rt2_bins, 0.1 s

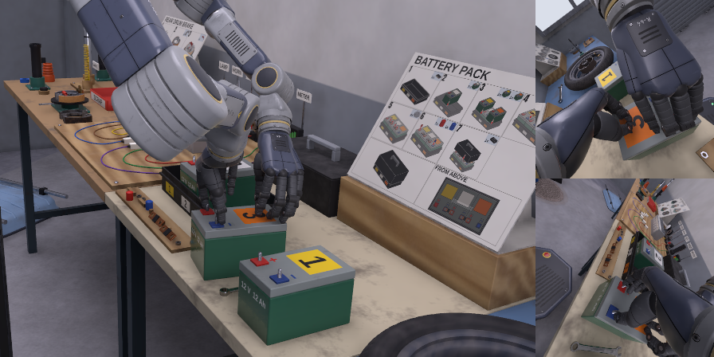R 308 -34 115, 12 1 -99, -12 99 -1, 50, tips 12 18 126, 21 90 127, 4 77 124, -12 90 122, -27 89 109. L 395 -22 111, -18 -2 -98, -12 99 0, 6, tips 15 -39 124, 21 -52 126, 4 -67 125, -12 -89 122, -27 -85 110. Base. Camera 150 -1063 534, 22 92 -32, 97 -22 6

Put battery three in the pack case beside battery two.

0 128 128 128 128 128 128 230 128 132 125 128 122 126 128 122 127 128 128 128 128 125 128 128 129 128 128 128 128 253 128 128 128 128 128 128 128 130 128 128 129 128 128 130 128 128 128 128
